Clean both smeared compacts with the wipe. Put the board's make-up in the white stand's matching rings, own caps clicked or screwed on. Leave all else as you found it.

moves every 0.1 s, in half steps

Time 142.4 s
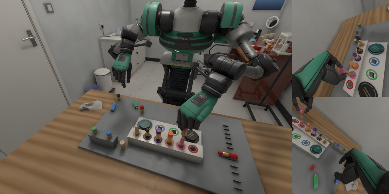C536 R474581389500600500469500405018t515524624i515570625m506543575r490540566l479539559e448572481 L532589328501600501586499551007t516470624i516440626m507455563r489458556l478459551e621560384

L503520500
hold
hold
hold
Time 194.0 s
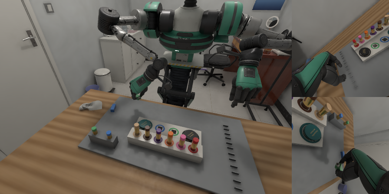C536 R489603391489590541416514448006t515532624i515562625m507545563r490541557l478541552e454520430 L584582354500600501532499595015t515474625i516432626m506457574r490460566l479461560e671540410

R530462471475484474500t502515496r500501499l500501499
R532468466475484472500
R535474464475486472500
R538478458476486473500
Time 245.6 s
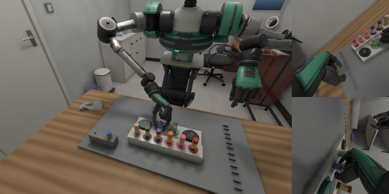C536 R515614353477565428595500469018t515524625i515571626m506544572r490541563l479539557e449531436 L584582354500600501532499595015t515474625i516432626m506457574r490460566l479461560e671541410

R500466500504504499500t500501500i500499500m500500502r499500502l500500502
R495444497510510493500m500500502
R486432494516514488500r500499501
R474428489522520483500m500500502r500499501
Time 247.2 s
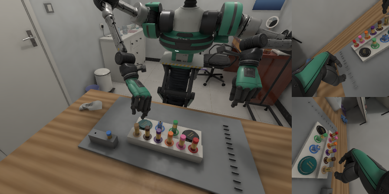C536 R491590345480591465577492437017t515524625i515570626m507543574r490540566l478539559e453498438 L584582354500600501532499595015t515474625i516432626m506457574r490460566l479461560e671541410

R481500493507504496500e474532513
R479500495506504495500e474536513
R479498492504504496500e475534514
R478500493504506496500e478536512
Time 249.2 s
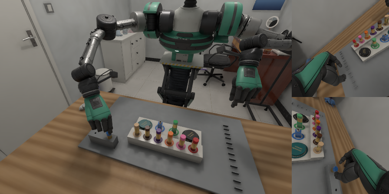C536 R461600336500600500553499415017t515524625i515570626m507543574r490540566l478539559e449527435 L584582354500600501532499595015t515474625i516432626m506457574r490460566l479461560e671541410

R500530500t500504500i500495500
R501538501t500510500i500490500
R500532500t500503499i500495499
R500518500t500508498i500492498m500500499r500500499l501500499
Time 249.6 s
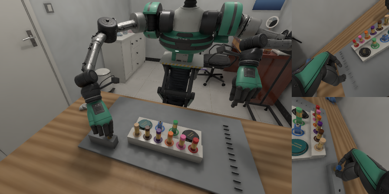C536 R461607336499600500553500415008t515530624i515563626m507544574r490540566l478539559e450530434 L584582354500600501532499595015t515474625i516432626m506457574r490460566l479461560e671541410

Rt500502499i501496499m499500500r500499500l501500500
R500500500t500507499i501493499m500500499r500500499l501500499
Rt501511497i502489497m500500497r500500497l500500498
Rl501500497
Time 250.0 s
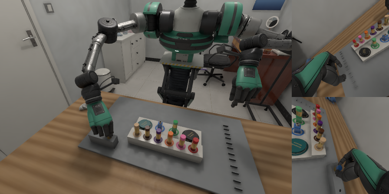C536 R461607336499600500552500415006t515532624i516561625m506544572r490540564l479539558e450531434 L584582354500600501532499595015t515474625i516432626m506457574r490460566l479461560e671541410

Rm500500497r500500497
Ri501489497m500500497r500500497l501501498
Rt501511497m500500497l500500498
Rm500500497r500500497l500500498
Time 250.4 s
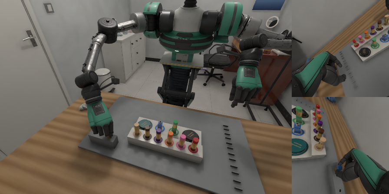C536 R461607336499600499552500415005t515532624i515560626m507544569r490540561l479539555e450531434 L584582354500600501532499595015t515474625i516432626m506457574r490460566l479461560e671541410

Rm500500497l500500498
Ri502489496m500500497r500501497l500501498
R500492500m500500497l500501498
R500476500
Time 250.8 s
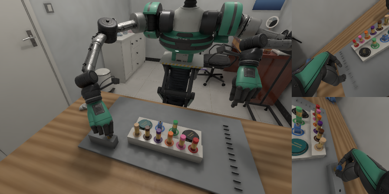C536 R461606336499600500552500415006t515531624i516560625m507544565r490541558l479540552e450531434 L584582354500600501532499595015t515474625i516432626m506457574r490460566l479461560e671541410

R500458500t502512497m500501497r500501498l500501499e494470505
R500450503
R501446501500498500500
R501444501500494500500r499501499l500501499
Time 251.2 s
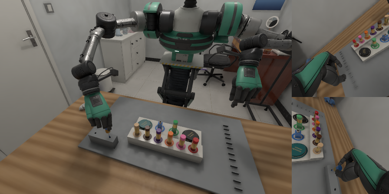C536 R461596336499600499553500415006t515532624i516560625m507545563r490542556l478541551e449525435 L584582354500600501532499595015t515474625i516432626m506457574r490460566l479461560e671541410

R511436503500486500500
R529428509500478500500
R556428517501470499500e500468503
R578440524501466499500e503464503
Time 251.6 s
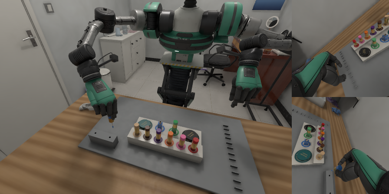C536 R469583338499600499566500425006t515532624i516560625m507545563r490542556l478542551e448520437 L584582354500600501532499595015t515474625i516432626m506457574r490460566l479461560e671541410

R595460531501466499500
R602476533500468500500
R604490533500470500500
R604496533501472499500
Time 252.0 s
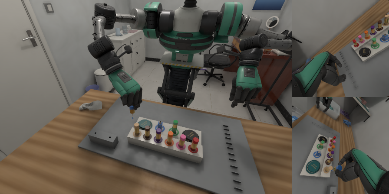C536 R489578344499600499581500441006t515532624i516560625m507545563r490542556l478542551e448516437 L584582354500600501532499595015t515474625i516432626m506457574r490460566l479461560e671541410

R604506533501472499500e514496485
R604512533501470499500e520494480
R596522529500470500500
R581536527501470499500
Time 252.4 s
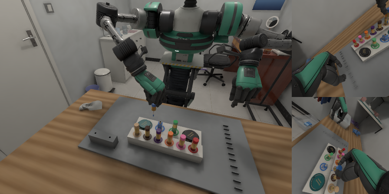C536 R509582351499600499591501459006t515532624i516560625m507545563r490542556l478542551e452515433 L584582354500600501532499595015t515474625i516432626m506457574r490460566l479461560e671541410

R557544519501476499500
R531542510500484497500
R508530503499492499500
R501514501500496500500
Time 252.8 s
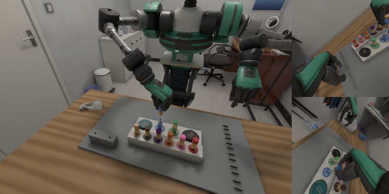C536 R515589352500600500595500468006t515532624i516560625m507545563r490542556l478542551e454520430 L584582354500600501532499595015t515474625i516432626m506457574r490460566l479461560e671541410

hold
hold
hold
R499500501
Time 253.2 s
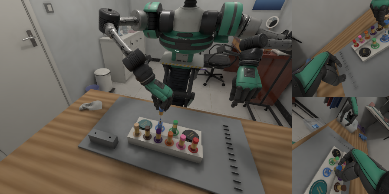C536 R515589352500600500595500469006t515532624i516560625m507545563r490542556l478542551e455520429 L584582354500600501532499595015t515474625i516432626m506457574r490460566l479461560e671541410

hold
hold
hold
R501506501497500500500
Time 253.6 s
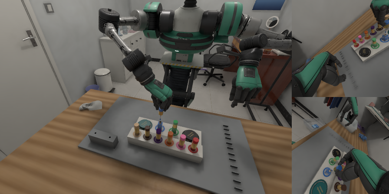C536 R515589353500600500595500469006t515532624i516560625m507545563r490542556l478542551e455521430 L584582354500600501532499595015t515474625i516432626m506457574r490460566l479461560e671541410

R501512501
R501518501
R500520500
R500530500e504508496
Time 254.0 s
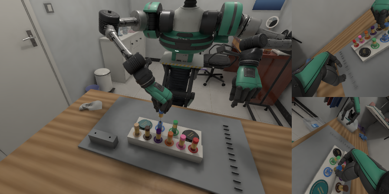C536 R515593353500600499595500469006t515532624i516560625m507545563r490542556l478542551e454522430 L584582354500600501532499595015t515474625i516432626m506457574r490460566l479461560e671541410

R500536500
R500538500
R500534500
R500522500
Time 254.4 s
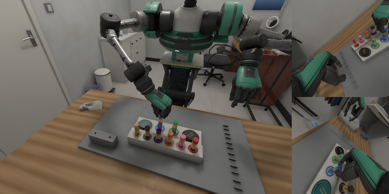C536 R515600353500600499595500469006t515532624i516560625m507545563r490542556l478542551e455525429 L584582354500600501532499595015t515474625i516432626m506457574r490460566l479461560e671541410

hold
hold
hold
hold
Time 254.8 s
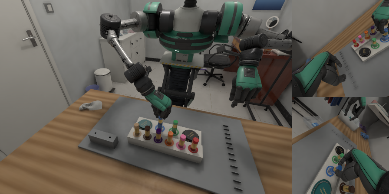C536 R515601353500600499595500469006t515532624i516560625m507545563r490542556l478542551e456526428 L584582354500600501532499595015t515474625i516432626m506457574r490460566l479461560e671541410

R499502501
R500504503
R501508501
R501508501
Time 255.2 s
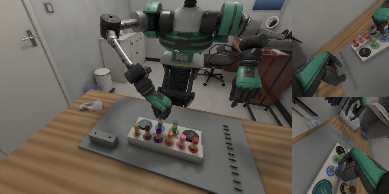C536 R515602353500600499595500469006t515532624i516560625m507545563r490542556l478542551e455526428 L584582354500600501532499595015t515474625i516432626m506457574r490460566l479461560e671541410

R500508500
R500506500
hold
hold
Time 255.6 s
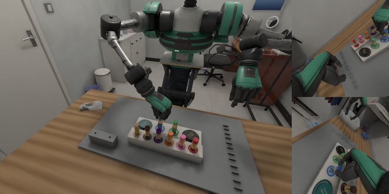C536 R515603353500600498595500469006t515532624i516560625m507545563r490542556l478542551e456527428 L584582354500600501532499595015t515474625i516432626m506457574r490460566l479461560e671541410

hold
hold
hold
R500504500500520500500t502513496i502488496r500501500
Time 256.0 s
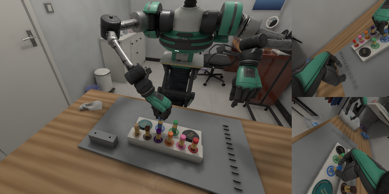C536 R515603353500600498595500468006t515532624i516560625m507545563r490542556l478542551e456527428 L584582354500600501532499595015t515474625i516432626m506457574r490460566l479461560e671541410

R500504500500544500500e490464509
R500504500500562500500
R500506500500570500500e516414497
R500504500500566500500
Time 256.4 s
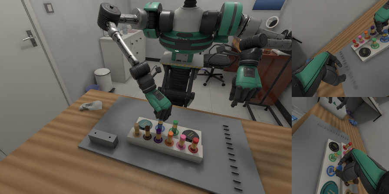C536 R515603352499600498574499432006t516532624i516560625m507545563r490543556l478542551e455517429 L584581354500600501532499595015t515474625i516432626m506457574r490460566l479461560e671541410

R499504501500550500500
R497504500500534500500
R496504498500524500500e555444483
R496504501500522500500e540464488
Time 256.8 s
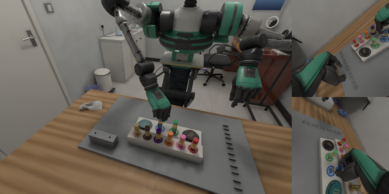C536 R515603352500600498557499418006t516532624i516560625m507545563r490543556l478542551e466501426 L584582354500600501532499595015t515474625i516432626m506457574r490460566l479461560e671541410

R496504501500522500500e522482494
R500506503501522499500
R499504499500522500500
R497504500500524500500
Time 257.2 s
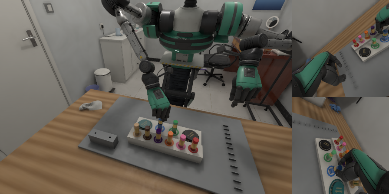C536 R515603352500600498544499410006t516532624i516560625m507545563r490543556l478542551e466500426 L584582354500600501532499595015t515474625i516432626m506457574r490460566l479461560e671541410

R497506500500534500500
R500506500500562500500e457574509 Le500502500
R499504499500586500500e467588500
R495504497499600499500
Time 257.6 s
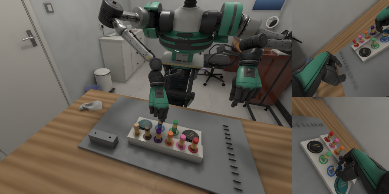C536 R515603352500600499501499400006t515532624i516560625m507545563r490543556l478542551e458512428 L584582354500600501532499595015t515474625i516432626m506457574r490460566l479461560e671541410

R495504497499602499500
R496504498499602501500e553524458
R499504501500602500500
R499504501500602500500e569524457
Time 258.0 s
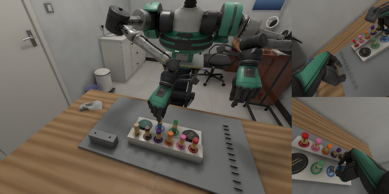C536 R515603352501600498437499423006t516532624i516560625m507545563r490543556l478542551e466519421 L584582354500600501532499595015t515474625i516432626m506457574r490460566l479461560e671541410

R499504501500596500500t502508498i501492498
R499504501501580501500t500501500i500499500
R499504501501556501500t500499500i500501500
R499504501501530501500t500498500i500501500
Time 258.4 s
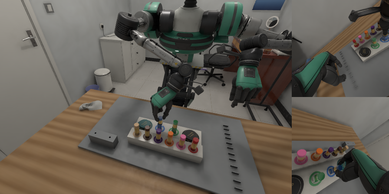C536 R514603352500600498408499461008t515530624i516562626m507545563r490543556l478542551e477524415 L584582354500600501532499595015t515474625i516432626m506457574r490460566l479461560e671541410

Rt500498500i500502500e510500496
Rt500498500i500503500
R500498500500492500500t500496500i499505500m500499503r500498502l500499502
R500498500500470500500m500499506r500499504l500499503
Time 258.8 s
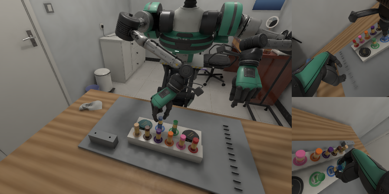C536 R515604352500600498409499459013t515527624i516566626m507544564r490542557l478541552e478524414 L584582354500600501532499595015t515474625i516432626m506457574r490460566l479461560e671541410

R497498500500446500500i499503500r500497504l501498506
R499500501500420500500m500500505r500499506l501499504e443470529
R499500501500402500500m500501504r500499503
R500500503500394500500r500500502l500500502e434468543
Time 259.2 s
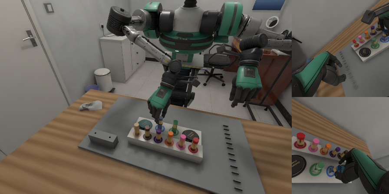C536 R514603352500600499437499422015t515526624i515568626m507544570r490540562l478540556e468519420 L584582354500600501532499595015t515474625i516432626m506457574r490460566l479461560e671541410

R501500501500392500500m500500502r500500502
R501498501500392500500m499500502l500500502
R500498500500398500500r500500502e458480537
R499498501500412500500m500500502r500500502
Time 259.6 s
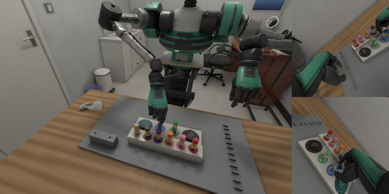C536 R514603352499600499513499401015t515526624i515568626m506544573r490540565l478540558e457515428 L584582354500600501532499595015t515474625i516432626m506457574r490460566l479461560e671541410

R500498500500424500500e501462507
R500500503501432499500l501499501
R500498497500442500500
R500494494497452500500
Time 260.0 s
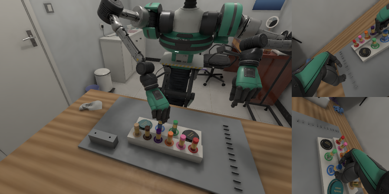C536 R515603352499600499554499416015t515526624i515568626m507544574r490540566l479539559e458508429 L584582354500600501532499595015t515474625i516432626m506457574r490460566l479461560e671541410

R501500499500454500500e467566514
R500500503500454500500e459590520
R497500503500446500500e468602521
R499500501500430500500e490610509
